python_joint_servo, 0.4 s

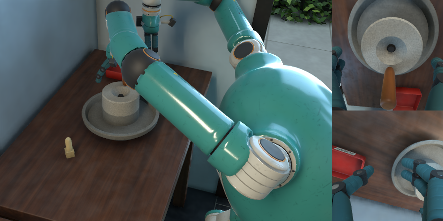R joints 82 97 -28 117 -71 105 120, 414 -343 985, 1 0 -100, -30 95 0, 46, tips 0 -32 145, 12 31 147, -12 31 147. L joints 142 9 -91 52 -58 89 64, 467 -185 953, -6 1 -100, 99 -12 -6, 126, tips 0 83 141, 12 -81 143, -12 -81 143. Torso joints 375. Base. Camera 222 827 1660, 8 -79 -61, -99 -15 6
right.servo_j([1.424, 1.700, -0.495, 2.040, -1.241, 1.837, 2.089])
right.gripper.move(0.046)
right.move_thumb(0.000, -0.032, 0.145)
right.move_index(0.012, 0.031, 0.147)
right.move_middle(-0.012, 0.031, 0.147)
left.servo_j([2.484, 0.151, -1.591, 0.904, -1.019, 1.550, 1.112])
left.gripper.move(0.126)
left.move_thumb(0.000, 0.083, 0.141)
left.move_index(0.012, -0.081, 0.143)
left.move_middle(-0.012, -0.081, 0.143)
torso.move(0.375)
base.move(0.000, 0.000, 0.000)

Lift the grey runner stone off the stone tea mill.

left.servo_j([2.465, 0.149, -1.599, 0.902, -1.030, 1.535, 1.104])
left.move_thumb(0.000, 0.076, 0.145)
left.move_index(0.012, -0.074, 0.146)
left.move_middle(-0.012, -0.074, 0.146)
